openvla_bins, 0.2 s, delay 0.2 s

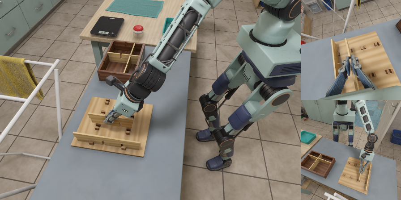R -154 70 771, -55 48 68, 15 -75 65, 5. Base. Camera 720, 2 -65 -76

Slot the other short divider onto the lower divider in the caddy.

128 101 140 128 128 128 0 128 128 128
